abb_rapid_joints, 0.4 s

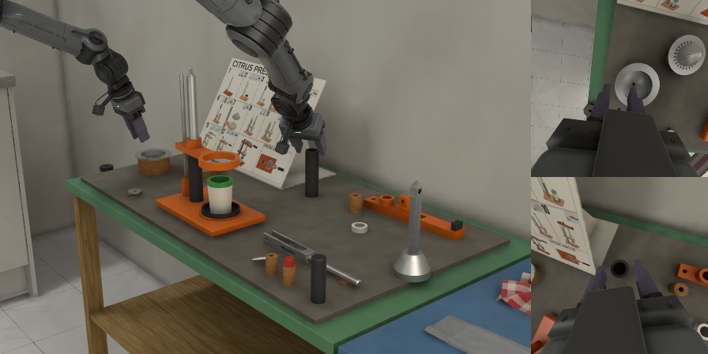R joints 49 15 -88 53 -13 -17 73, 644 -40 912, 58 34 -74, 50 -87 0, 52. L joints -2 50 -24 86 -37 -33 70, 423 429 879, 34 1 -94, 0 -100 -1, 32. Torso joints 643. Base. Camera -523 -1416 1467, 56 76 -33, 80 -60 -1
T_ROB_R: MoveAbsJ [49.5,15.3,-87.6,52.8,-12.7,-17.3,72.7], vmax, fine, tool0;
T_ROB_R: g_MoveTo 51.6;
T_ROB_L: MoveAbsJ [-1.7,50.3,-23.7,85.7,-36.8,-33.3,69.6], vmax, fine, tool0;
T_ROB_L: g_MoveTo 32.5;
Set_torso [642.9];
Set_base [0.0,0.0,0.0];

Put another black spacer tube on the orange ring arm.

T_ROB_R: MoveAbsJ [49.2,10.7,-87.6,44.2,-12.0,-13.6,71.5], vmax, fine, tool0;
